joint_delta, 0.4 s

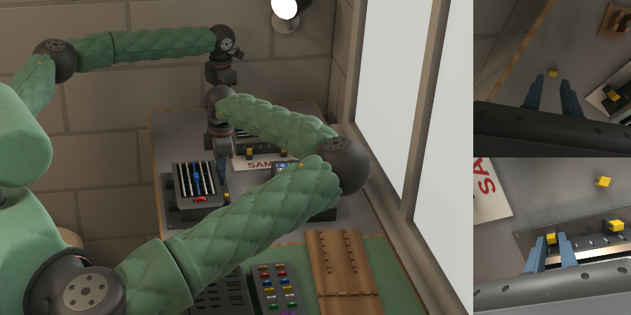R joints 104 19 -104 97 -78 79 -65, 754 85 47, 0 0 -100, -64 -77 0, 21. L joints 102 31 -110 56 106 -84 8, 1030 337 57, 0 0 -100, -24 -97 0, 28. Torso joints 460. Base. Camera -450 -1016 1127, 64 55 -54, 66 -75 1

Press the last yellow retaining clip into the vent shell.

R518508515501519521508498 L500500500501500500501500 B500500500
